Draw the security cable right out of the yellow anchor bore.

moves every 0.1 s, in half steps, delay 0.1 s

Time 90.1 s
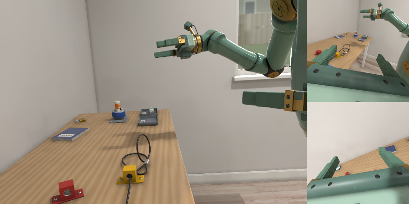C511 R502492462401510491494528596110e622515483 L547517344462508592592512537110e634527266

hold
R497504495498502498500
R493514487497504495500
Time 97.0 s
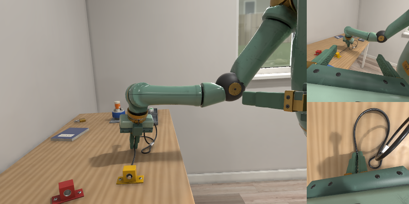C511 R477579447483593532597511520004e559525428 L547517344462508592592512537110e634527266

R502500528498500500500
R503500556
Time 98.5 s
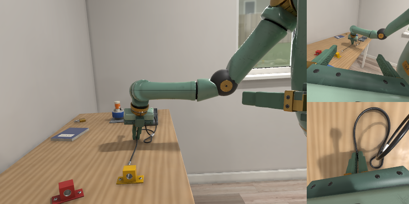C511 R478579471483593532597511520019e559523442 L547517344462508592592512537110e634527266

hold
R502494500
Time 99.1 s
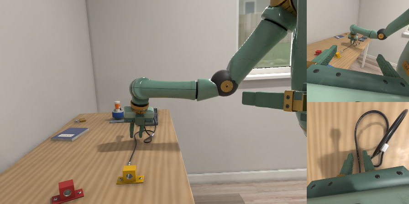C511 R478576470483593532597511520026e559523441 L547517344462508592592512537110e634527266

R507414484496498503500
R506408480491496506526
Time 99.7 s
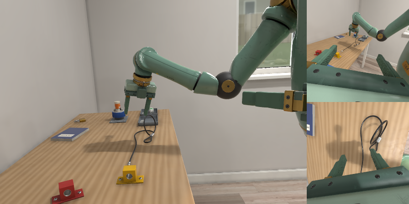C511 R480550465475594522595520522074e558524434 L547517344462508592592512537110e634527266

R503464493
R501480496
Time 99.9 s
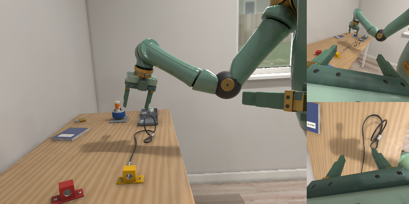C511 R480544464473594519595523523074e557523431 L547517344462507592592512537110e634527266

R502492498
R502498500500500500503
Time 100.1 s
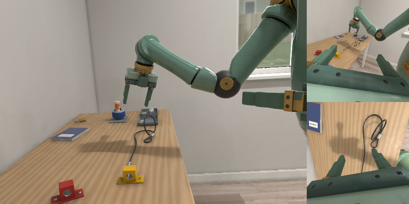C511 R480542463473594519595523523074e556523430 L547517344462508592592512537110e634527266

hold
hold
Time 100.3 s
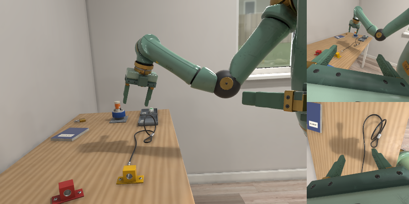C511 R481542463473594519595523523076e556523430 L547517344462508592592512537110e634527266

hold
hold
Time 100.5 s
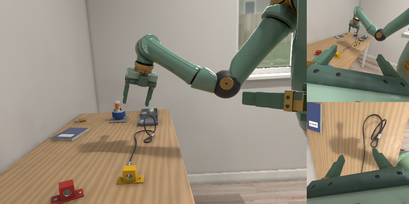C511 R481542463473594519595523523077e556523430 L547517344462508592592512537110e634527266

hold
hold
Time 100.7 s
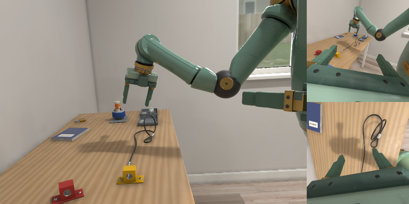C511 R481542463473594519595523523077e556523430 L547517344462508592592512537110e634527266

hold
hold
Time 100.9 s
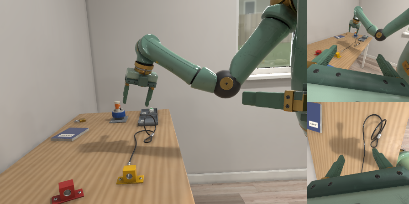C511 R481542463473594519595523523077e556523430 L547517344462508592592512537110e634527266

hold
hold
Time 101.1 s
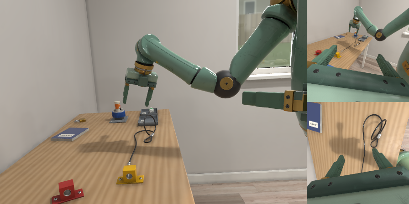C511 R481542463473594519595523523077e556523430 L547517344462508592592512537110e634527266

done
